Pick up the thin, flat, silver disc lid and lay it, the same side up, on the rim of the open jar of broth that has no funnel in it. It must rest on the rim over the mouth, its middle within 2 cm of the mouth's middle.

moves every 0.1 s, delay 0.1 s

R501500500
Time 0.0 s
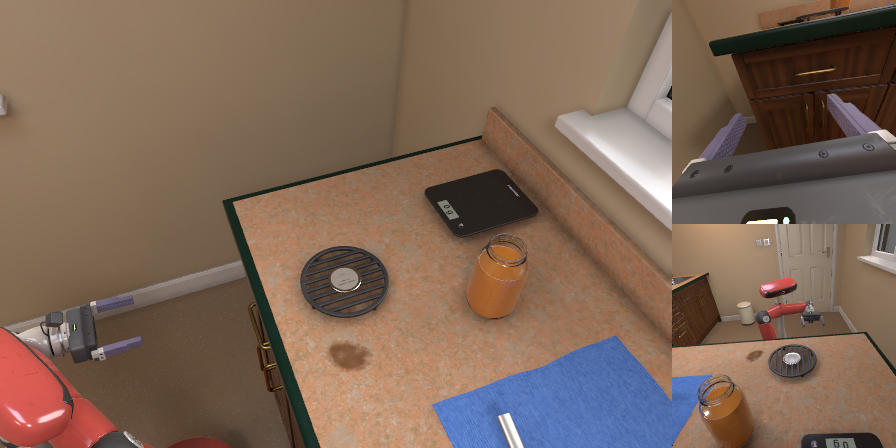C547 R396740408591512541542492409110e410727328

R501498500
R501492500e500492501
R501484500e500483501
R501478500e500478501
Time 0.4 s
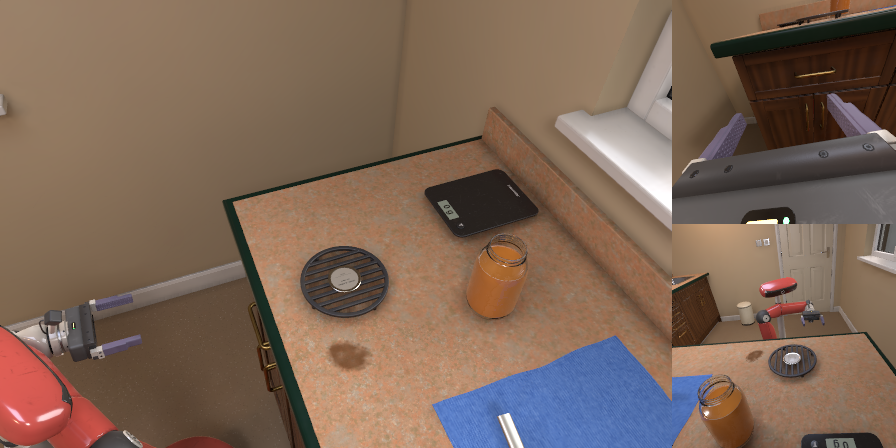C547 R396737408591512541542492409110e410726328

R501474500e500478501
R501474500e500479501
R501478500e500479501
R501479500e500479501
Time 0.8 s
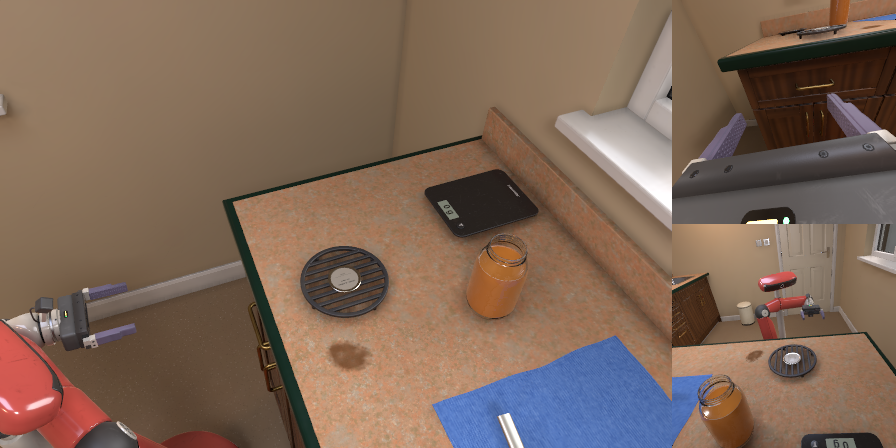C547 R396726408591512541542492409110e410717328

R501479500e500479501
R501479500e500479501
R501480501e500479501
R501479501e500479501
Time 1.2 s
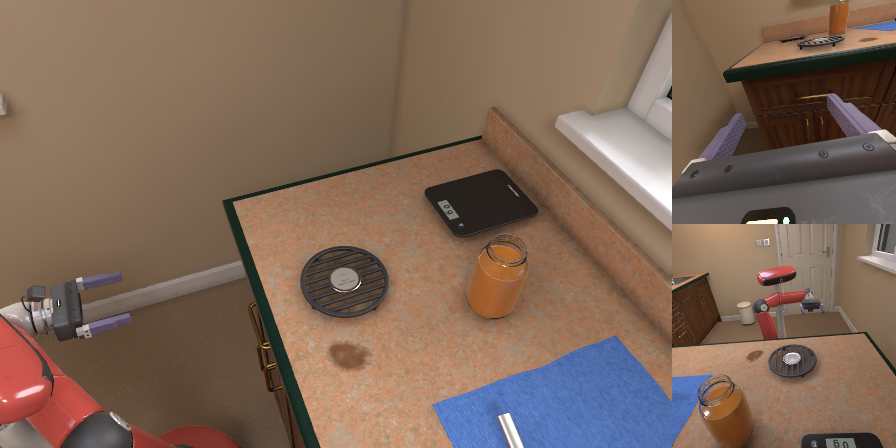C547 R396718408591512541542492409110e410708328

R502480500e500479501
R502485500e500479501
R501492500e500485502
hold
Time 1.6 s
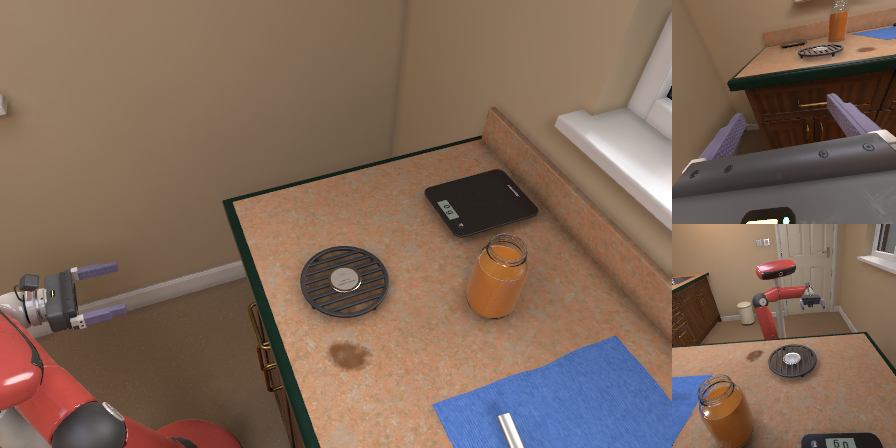C547 R396710408591512541542493409110e410699328

hold
hold
hold
R512499501500500500470
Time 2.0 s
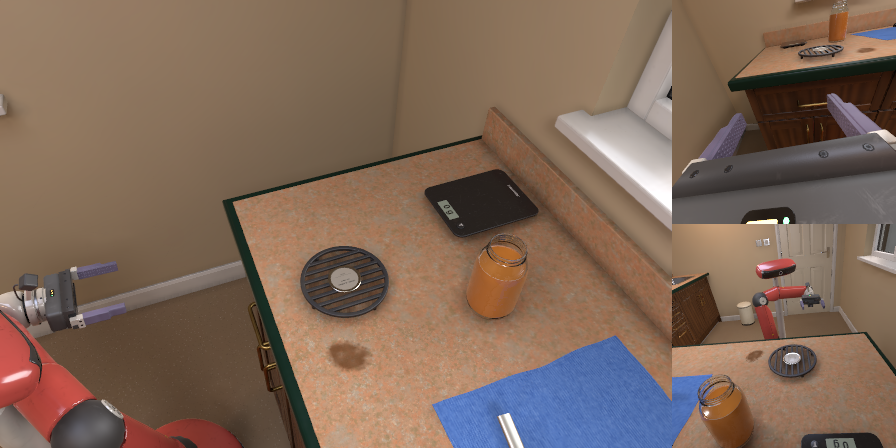C547 R396710408591512541542492409110e410697328

R524498501
R538496501e501510467
R548494502e499513461
R554493503500501501500e501513467
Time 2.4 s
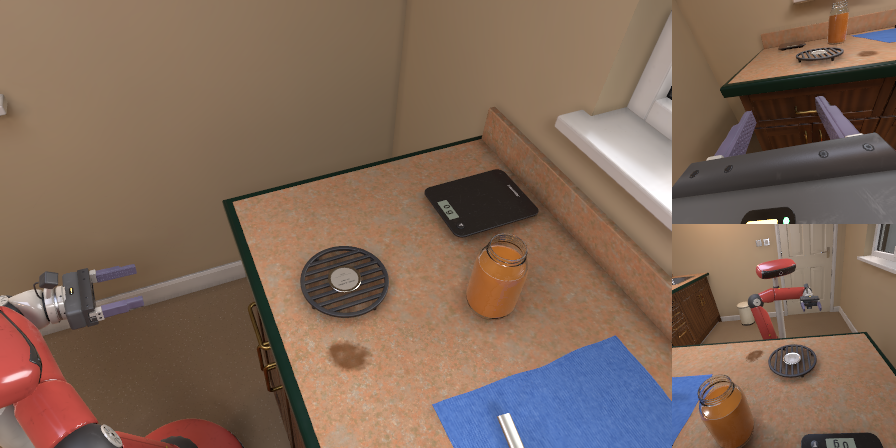C547 R407709408591511540541492409080e410700320

R555492503500502502500
R555492503501502502500
R555492503501502502500
R555493503501502502500
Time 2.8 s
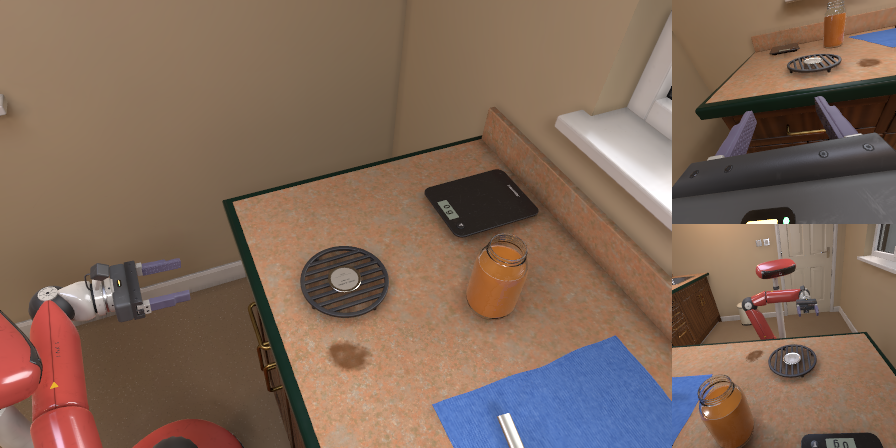C547 R431706409592513538539494408080e412704309

R555494503501503502500
R555494502500503502500
R555495503500503502500
R556496503501503502500
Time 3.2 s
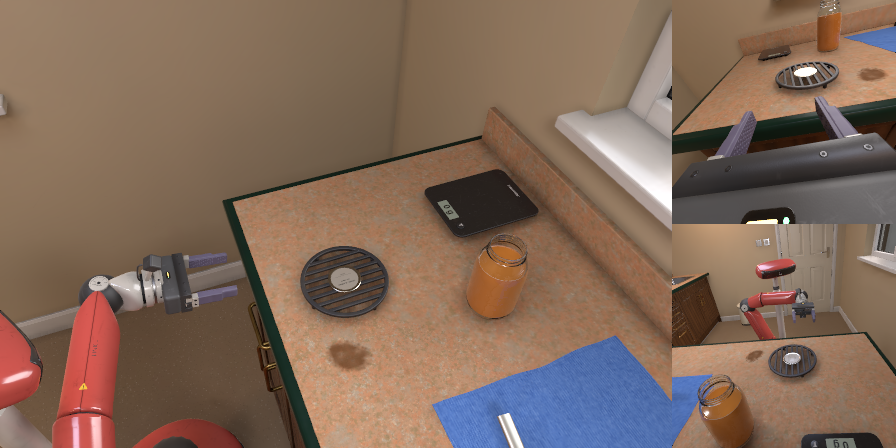C547 R454703410593516534535496407080e413706305

R555497503501503502500
R555498503501503502500e505495509
R556499503501503501500e506494512
R556502503501503501500
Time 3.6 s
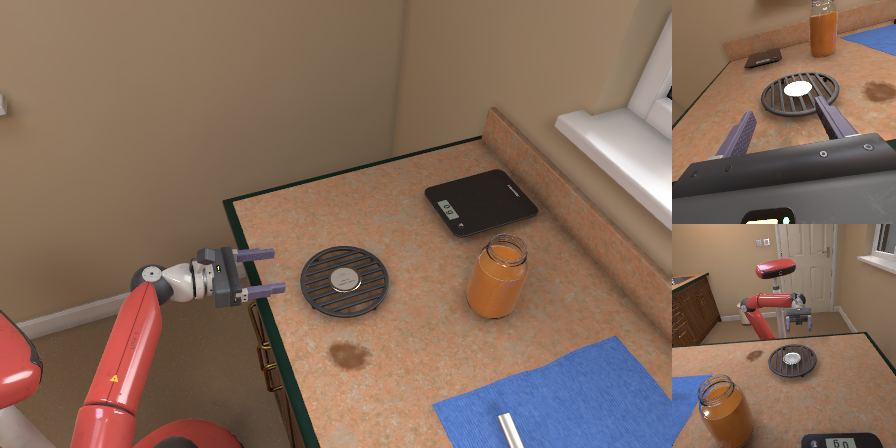C547 R477702412593519530531498405080e414705308

R554504503501503502500
R547505502
R538507502500502501500
R527506502
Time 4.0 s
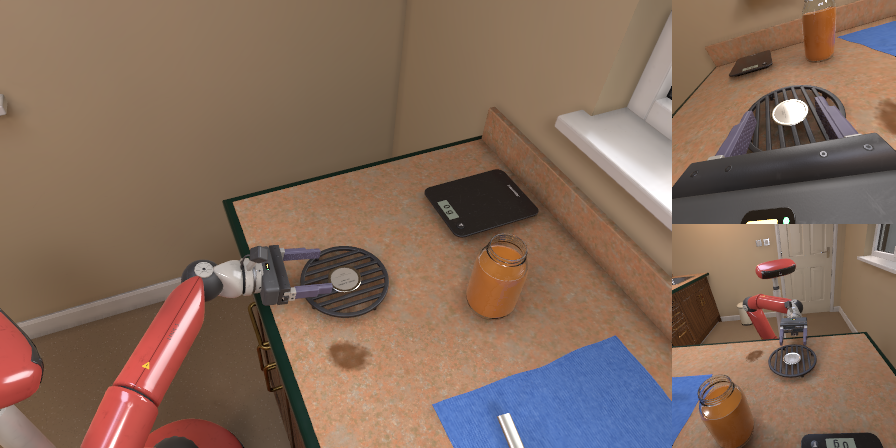C547 R498704413594521527528500404080e416702314

R518505502
R510503500
hold
hold
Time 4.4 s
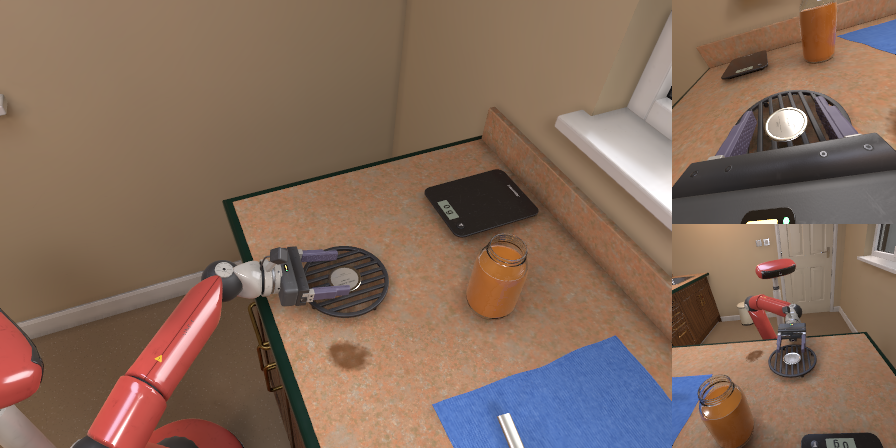C547 R505706413594521526527500404080e416700318

hold
R502502503
R503505505
R504508505
R503510503
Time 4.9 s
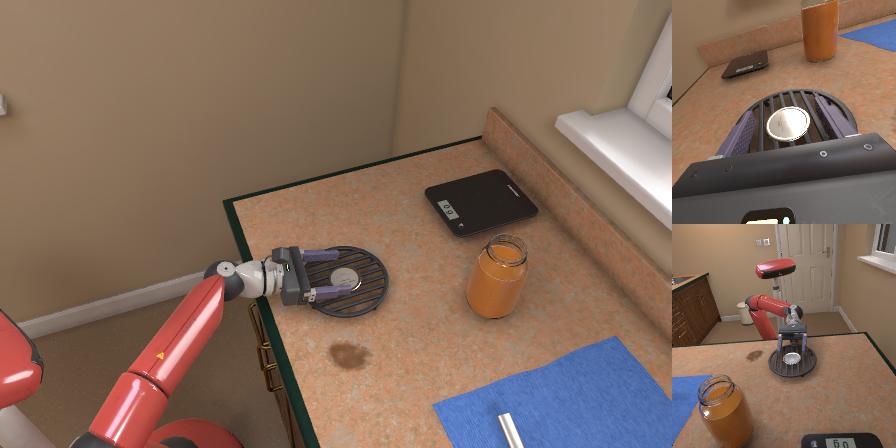C547 R506707414594521526527500404080e416700319

R502510501501500500500
R501507500
R500505500
R500504500
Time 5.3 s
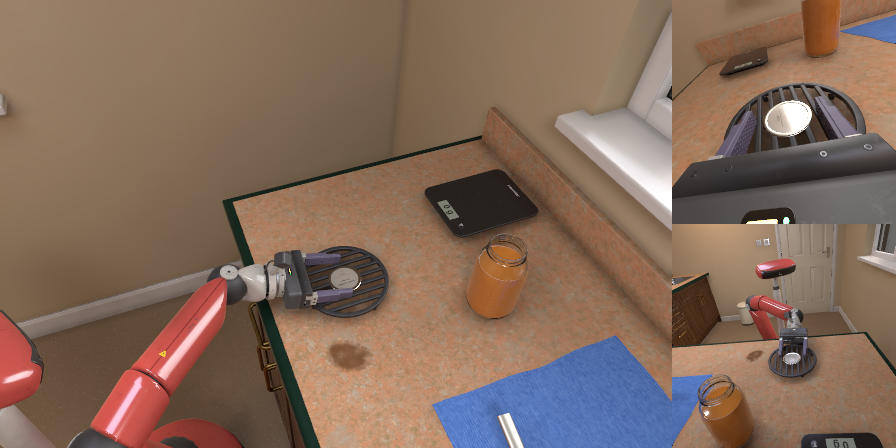C547 R506711415594520526527500404080e416700320

R501505500
hold
hold
R502505500500500502495
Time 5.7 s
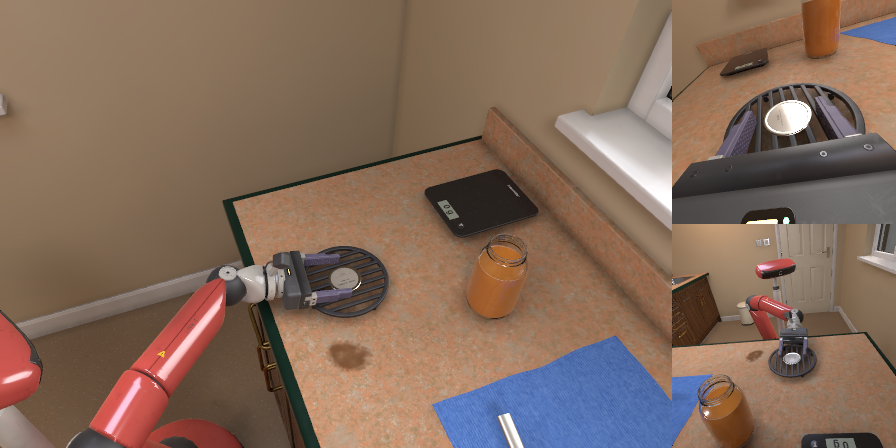C547 R506711415595519526527500404080e416700320

R502506500
R501506500500500502495
hold
R502506501500501502495
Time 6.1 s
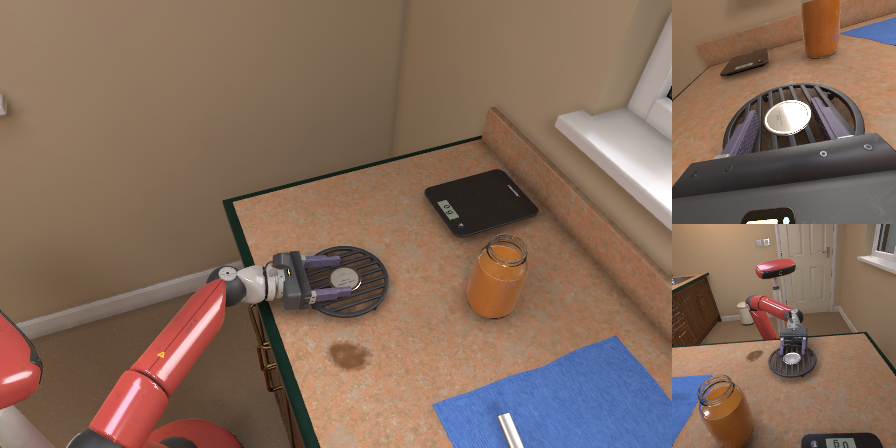C547 R506711415595519526527500404070e416700320

hold
R502506501500500502495
hold
hold
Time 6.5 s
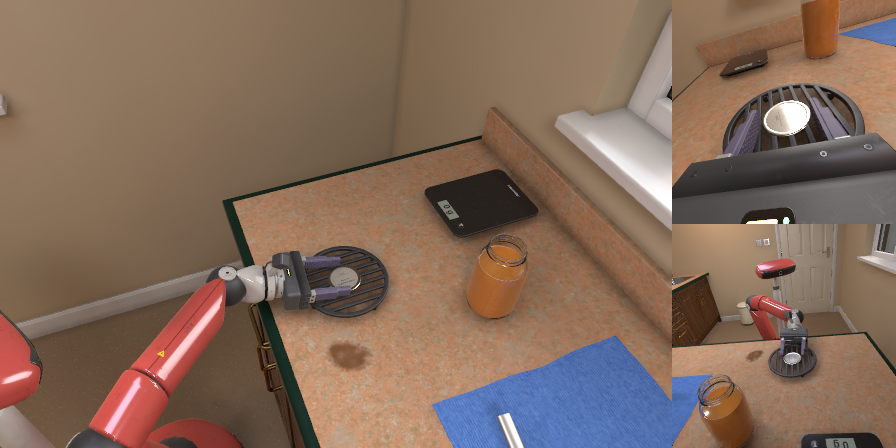C547 R506711415595519526526500404066e416700320

R504498500499500504500
R508488499499500506500
R515472496499500505505
R521462493499501503500e509497507
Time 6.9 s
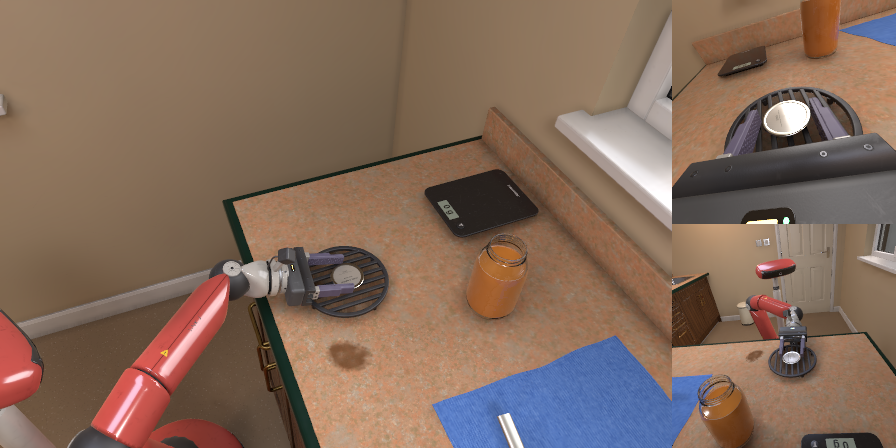C547 R508707415594524526526500404066e416700321

R527459491500503502500
R530460490500504501500
R532461489500506500500
R533463490500506499500
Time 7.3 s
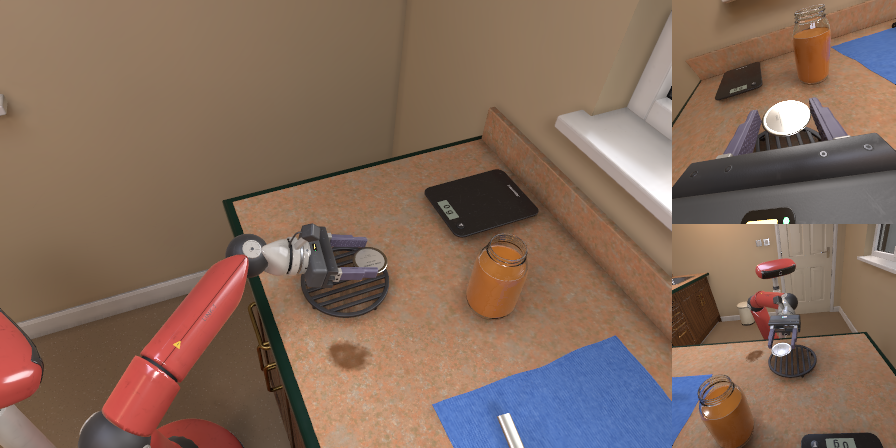C547 R520690411594527521522500402066e420698326

R534465490500507499500
R536467490500507500500
R538469490500507501500
R539470491500507500500
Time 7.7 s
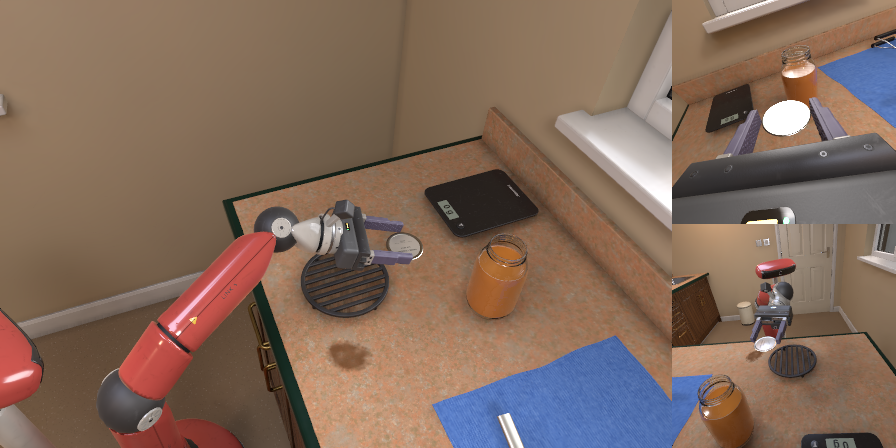C547 R535676407595528512512500401066e422695342

R541473492500507499500
R543479493500506499500
R541488496500505499500
R535496497
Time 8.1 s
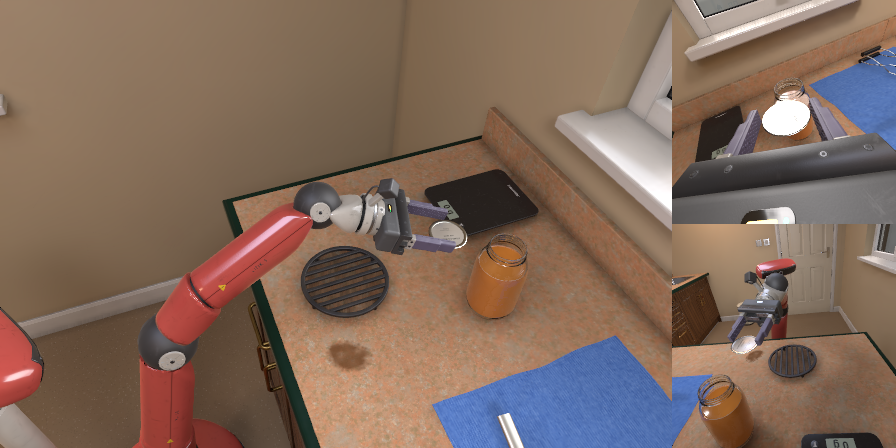C547 R553666404596528502502500400066e430698369

R524501498500502499500
R515504499
R507503501
hold
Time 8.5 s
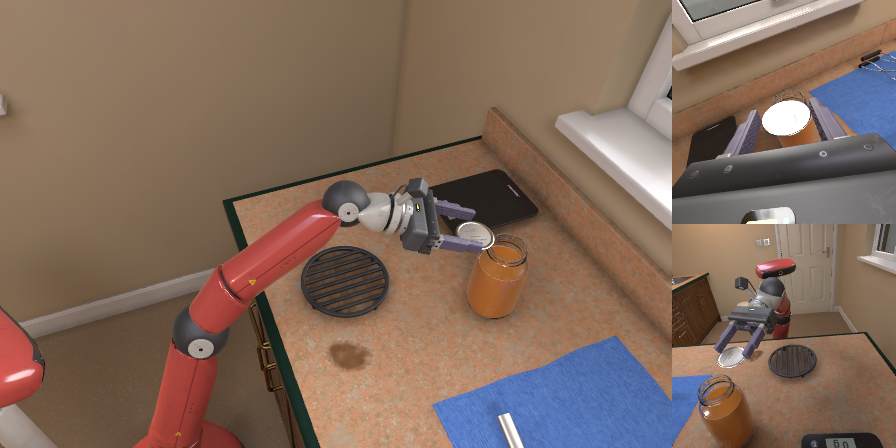C547 R563667404596528499500500400066e442703377

hold
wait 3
R499499499
R498498498
hold
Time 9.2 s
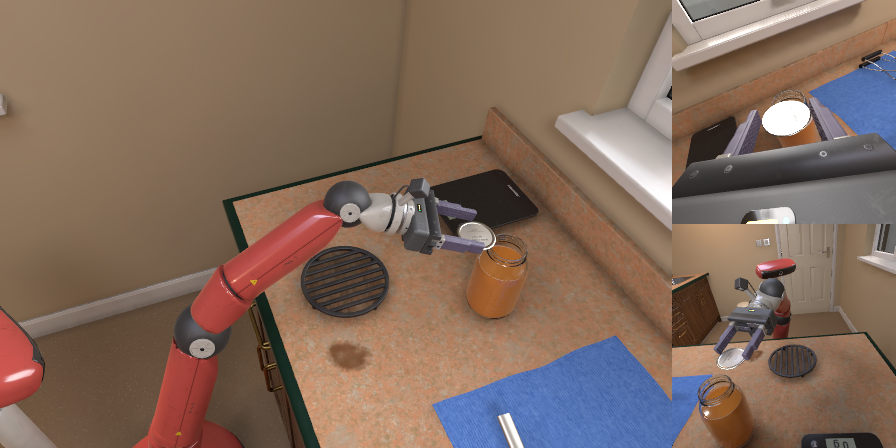C547 R563667404596528500500500400066e442703377

hold
hold
R505501499
R510502499
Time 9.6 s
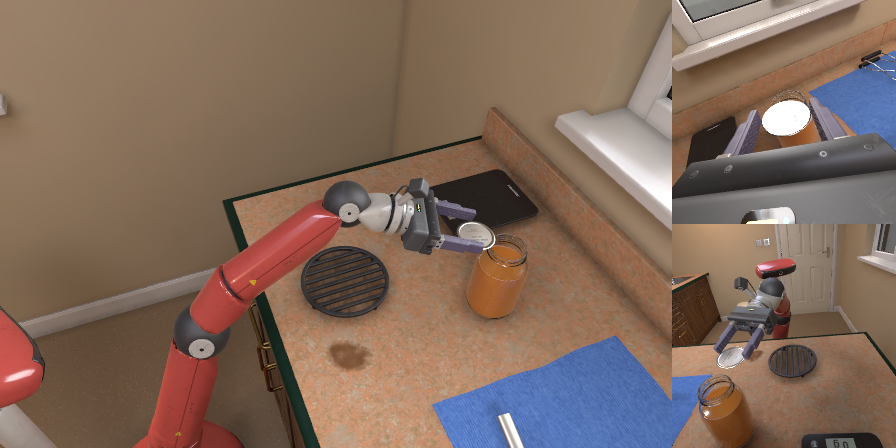C547 R563666404596527500500500400066e442703377

R517504499
R521505498
R524507497501501499500
R522508497501500498500
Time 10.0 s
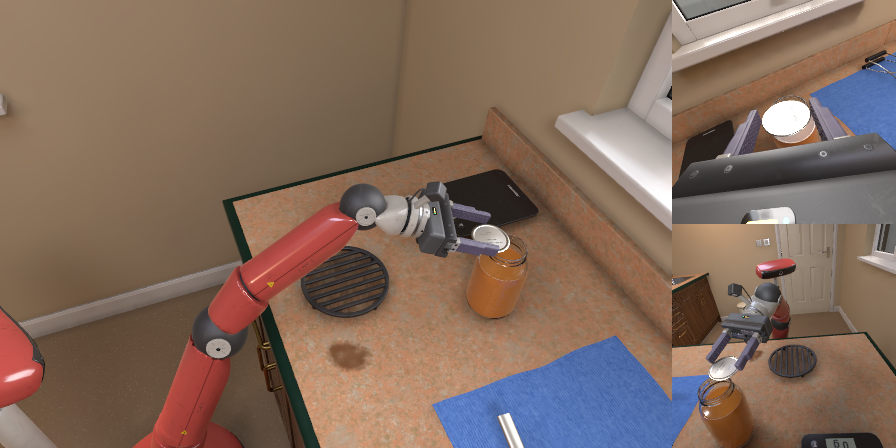C547 R571669403596528499499500400066e449706379

R516507499500500498500
R510506499
R506506500500500499500
R503505499
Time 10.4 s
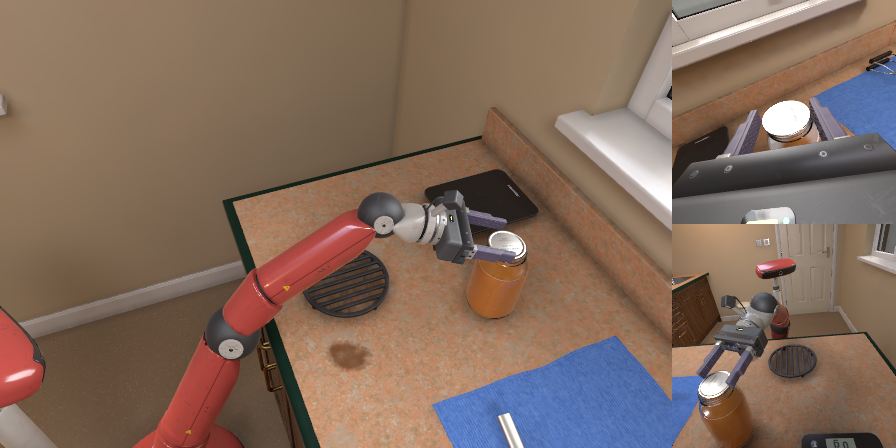C547 R578672403597526499499500400066e455708380

R500503498
R500503499
hold
hold
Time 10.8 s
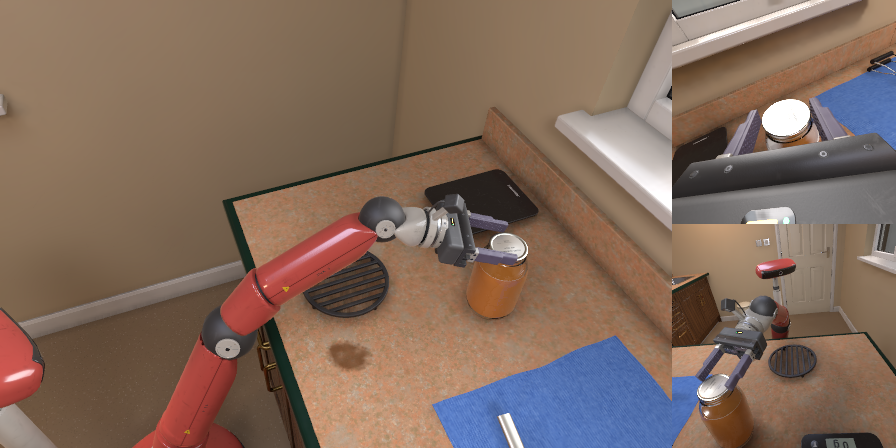C547 R578673403597525499499500400066e453708380

R500499499500500500500
hold
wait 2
R498499499500500500540
R498499499500500500540
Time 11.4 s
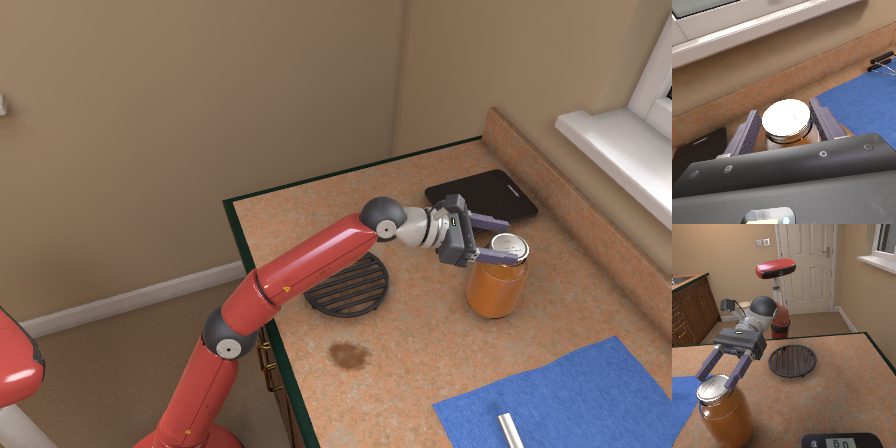C547 R578673403597525499499500400066e454708380

R499499500500500500540
R499499500500500500529
hold
hold
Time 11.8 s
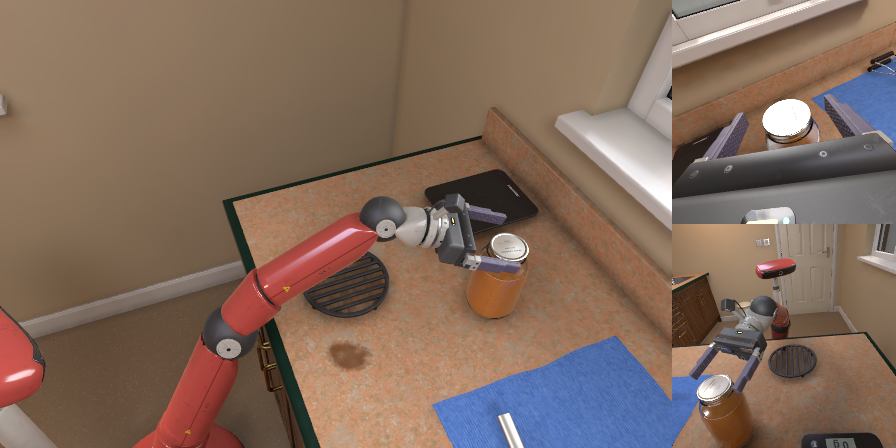C547 R578673403597525499499500400110e454708380

hold
R496497499
R491494499
R479489500
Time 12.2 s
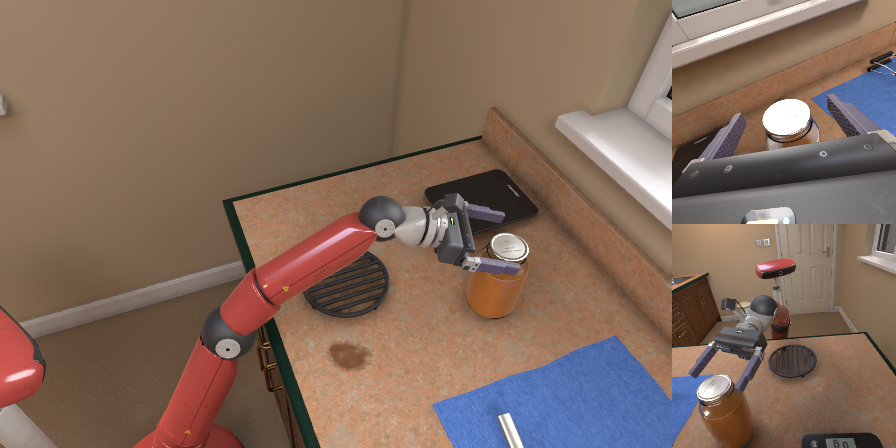C547 R577672403597525499499500400110e453708380

R465485500
R456485500
R454488499
R461493499
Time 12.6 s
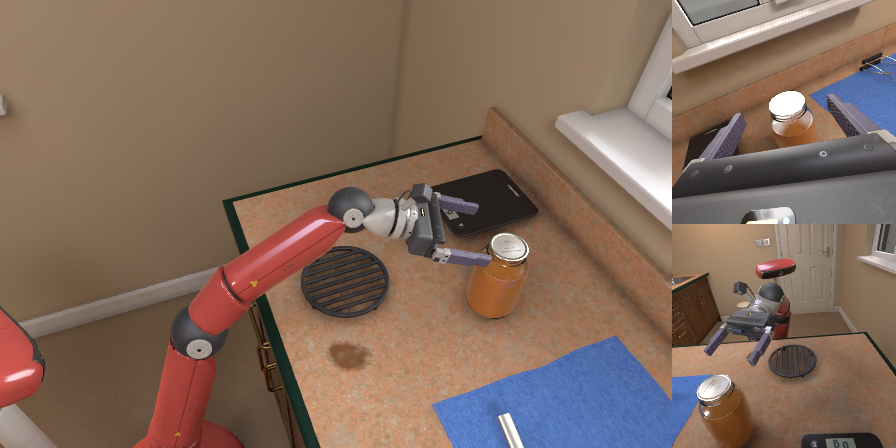C547 R563667403597524499499500400110e441702377

R471496499
R484499499
R494500499
R499500499
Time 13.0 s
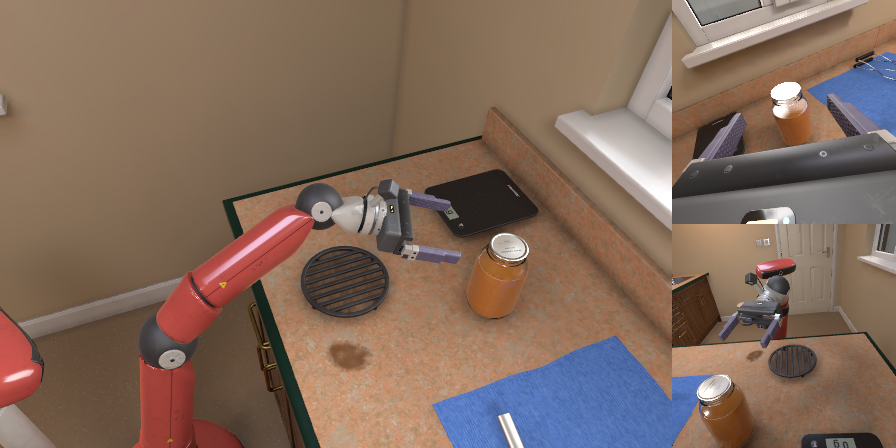C547 R552666403597524499499500400110e430698370

hold
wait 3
R500499498
hold
hold
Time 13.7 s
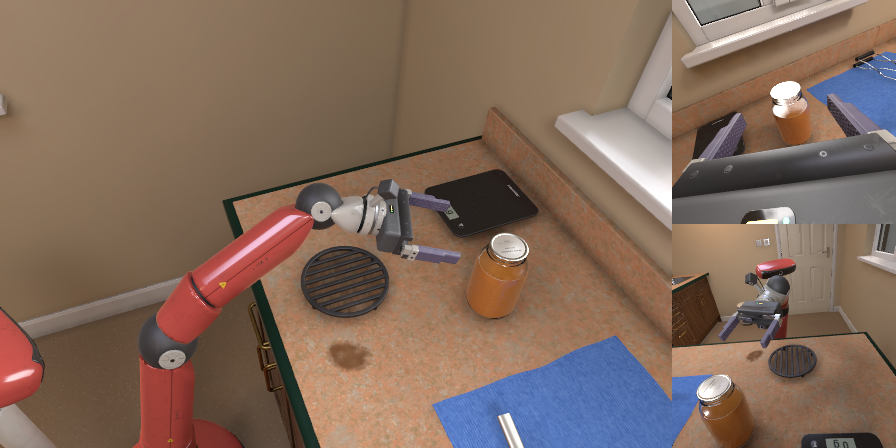C547 R552666403597525499499500400110e430698370

hold
hold
hold
hold
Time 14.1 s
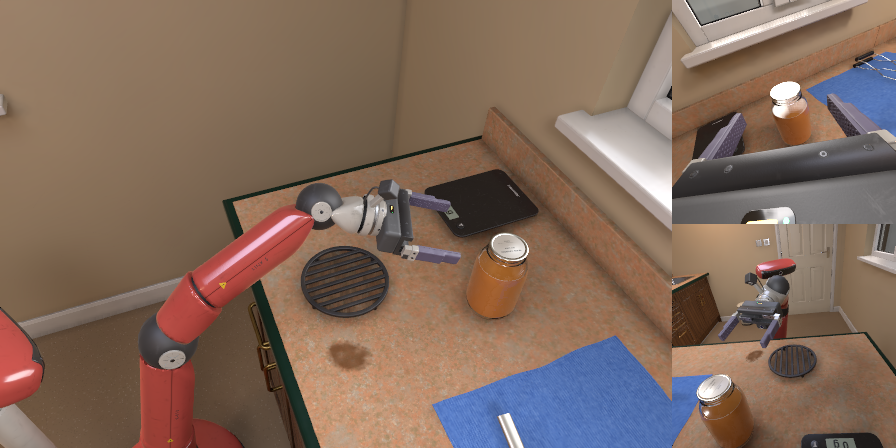C547 R552666403597525499499500400110e430698370

hold
hold
hold
hold
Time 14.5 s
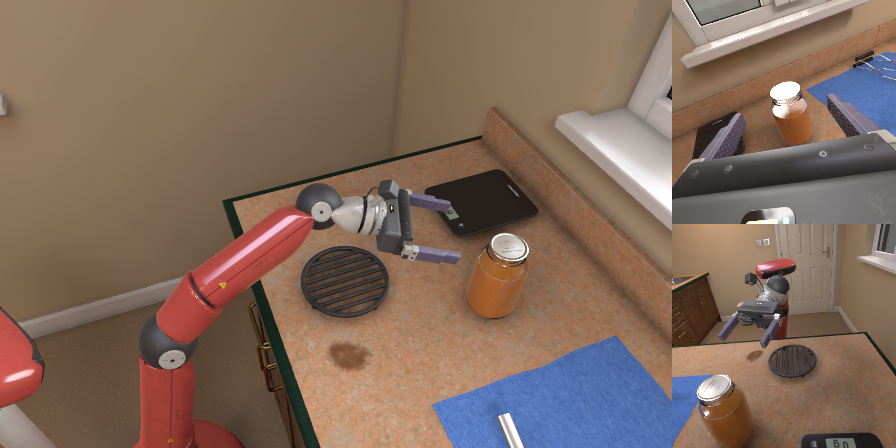C547 R552666403597525499499500400110e430698370

done
